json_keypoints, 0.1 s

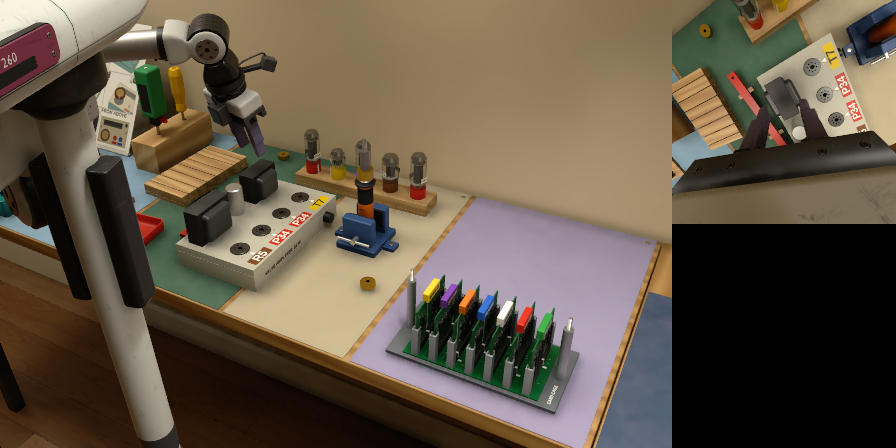R 673 -82 164, 23 -13 -96, -51 -86 -1, 42. Base. Camera -398 -576 751, 80 25 -55, 27 -96 -4
{"arm": {"points": [644.9, -66.5, 279.8, 688.7, -55.8, 164.4, 657.2, -108.8, 164.0]}, "base": [0.0, 0.0, 0.000]}

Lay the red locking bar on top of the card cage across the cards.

{"arm": {"points": [696.8, -3.6, 275.4, 713.8, 4.5, 153.0, 693.9, -53.1, 161.9]}}
